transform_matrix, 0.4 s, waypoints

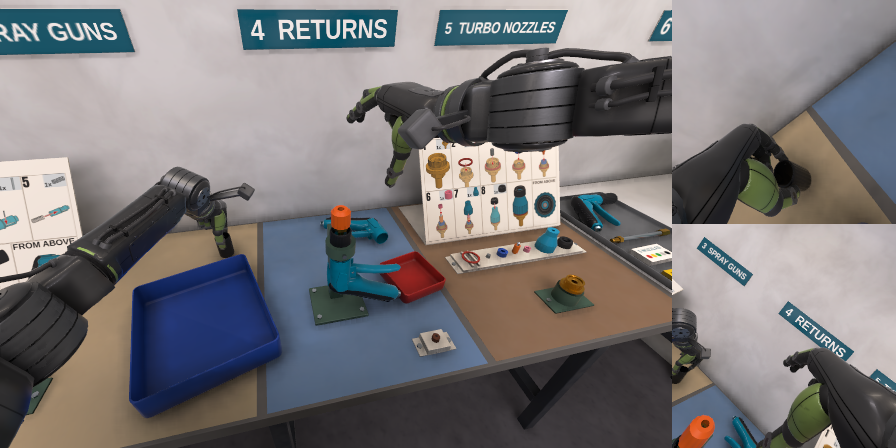R 520 -159 1119, 55 19 -81, 77 27 58, 96, tips 15 -12 123, 23 106 124, 6 106 126, -10 40 66, -21 40 59. L 725 142 831, 0 1 -100, -100 -1 0, 19, tips 15 -22 124, 16 -68 125, 7 -44 66, -10 -41 59, -21 -40 54. Base. Head -11 35. Camera 109 -18 1283, 80 -16 -58, -20 -98 0
right matrix: -0.329 0.766 0.552 0.520 0.944 0.268 0.191 -0.159 -0.002 0.584 -0.812 1.119; gripper: 0.096; thumb: 0.015 -0.012 0.123; index: 0.023 0.106 0.124; middle: 0.006 0.106 0.126; ring: -0.010 0.040 0.066; little: -0.021 0.040 0.059
left matrix: 0.010 -1.000 -0.001 0.725 -1.000 -0.010 0.010 0.142 -0.010 0.001 -1.000 0.831; gripper: 0.019; thumb: 0.015 -0.022 0.124; index: 0.016 -0.068 0.125; middle: 0.007 -0.044 0.066; ring: -0.010 -0.041 0.059; little: -0.021 -0.040 0.054
base: 0.000 0.000 0.000
head: -0.199 0.620

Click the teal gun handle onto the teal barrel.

right index: 0.024 0.106 0.124; little: -0.022 0.040 0.059
left matrix: 0.010 -1.000 -0.001 0.724 -1.000 -0.010 0.010 0.142 -0.010 0.000 -1.000 0.874; gripper: 0.004; thumb: 0.016 -0.036 0.122; index: 0.016 -0.057 0.122; middle: 0.007 -0.044 0.063; ring: -0.010 -0.042 0.056; little: -0.021 -0.042 0.051
